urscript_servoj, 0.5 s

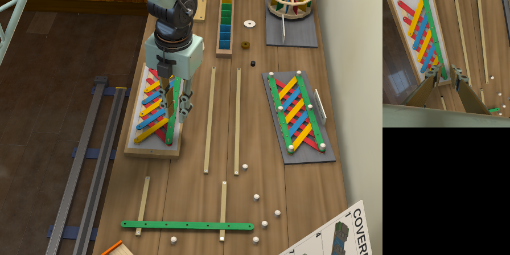R joints -56 39 111 1 30 -14, 430 603 94, 0 1 -100, 93 -36 -1, 28. Torso joints 154. Camera 554 -377 1079, -6 68 -73, 100 8 0
servoj([-0.9820, 0.6720, 1.9297, 0.0156, 0.5291, -0.2362])
rq_move(215)
set_torso([0.154])

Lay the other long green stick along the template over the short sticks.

servoj([-0.8783, 0.6148, 2.0786, 0.0023, 0.4503, 0.0572])
